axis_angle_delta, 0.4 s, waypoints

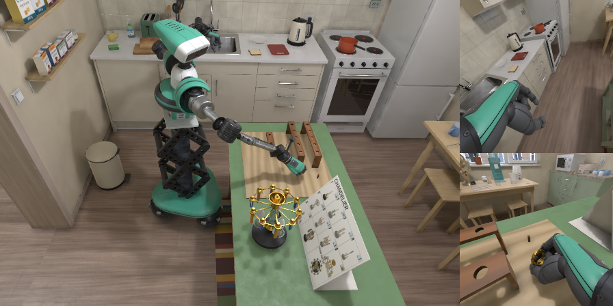R 575 -536 49, 50 27 -82, 47 -88 -1, 0, tips 16 39 122, 17 54 123, 7 45 66, -9 40 59, -21 41 53. L 327 405 380, 13 -23 -97, -87 -50 0, 16, tips 15 -25 124, 15 -69 126, 6 -43 74, -10 -40 66, -22 -39 59. Base. Camera -218 -1558 1278, 24 69 -68, 95 -29 4

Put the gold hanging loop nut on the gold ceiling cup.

right position: -0.8 -0.7 1.2; rotation: -0.15 0.07 -0.99 0.5; gripper: 0.1; thumb: 0.1 0.8 -0.2; index: 0.1 -0.5 -0.2; middle: 0.0 0.0 -0.3; ring: -0.1 0.1 -0.3; little: 0.0 0.1 -0.1
left position: 0.0 0.0 0.0; rotation: 0.75 0.44 -0.50 0.2; gripper: 1.6; thumb: 0.0 0.1 0.0; index: -0.1 0.0 0.0; middle: 0.0 0.0 0.0; ring: 0.0 0.0 0.0; little: 0.0 0.0 0.0
base: 0.0 0.0 0.1
